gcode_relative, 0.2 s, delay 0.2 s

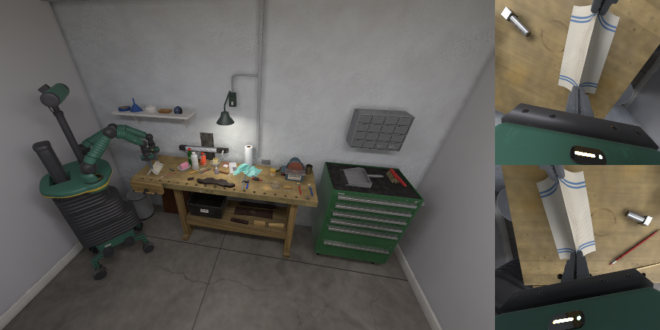R 516 -75 73, 4 -3 -100, 81 -59 4, 2. L 611 54 72, 4 -2 -100, -81 59 -4, 2. Base. Camera 174 -1995 1163, 54 65 -53, 77 -64 0

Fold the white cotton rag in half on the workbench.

T1 G91 G1 X-0.5 Y0.9 Z2.2 A0.9 B1.0 C-0.1 S1.5
T2 G91 G1 X-0.5 Y0.5 Z1.9 A0.7 B0.9 C-0.1 S0.0
